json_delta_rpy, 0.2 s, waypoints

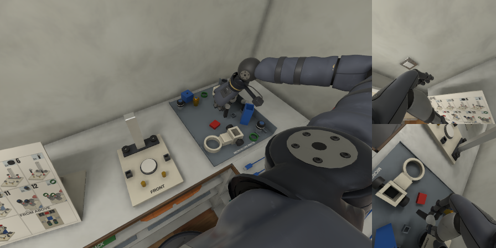R 402 -529 128, 15 -54 -83, 43 79 -44, 16, tips 16 31 124, 24 61 125, 5 62 125, -10 43 55, -22 42 51. L 550 200 443, 0 0 -100, -100 0 0, 96, tips 15 12 123, 21 -106 124, 4 -106 125, -13 -107 122, -28 -104 102. Base. Head -40 50. Camera 109 -49 643, 49 -41 -77, -64 -76 0

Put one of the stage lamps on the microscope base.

{"right": {"position": {"x": -1.3, "y": 52.3, "z": 7.7}, "rotation": {"roll": 0.7, "pitch": 0.1, "yaw": -8.0}, "grip": 0.01, "thumb": {"thumb_x": 2.2, "thumb_y": 20.8, "thumb_z": -7.0}, "index": {"index_x": -1.8, "index_y": -11.0, "index_z": -3.9}, "middle": {"middle_x": -0.2, "middle_y": -11.6, "middle_z": -5.3}, "ring": {"ring_x": -0.2, "ring_y": 0.4, "ring_z": -0.3}, "little": {"little_x": 0.6, "little_y": -0.8, "little_z": 0.3}}, "left": {"position": {"x": 0.1, "y": -0.2, "z": 0.0}}, "head": {"pan": 0.1, "tilt": -0.2}}
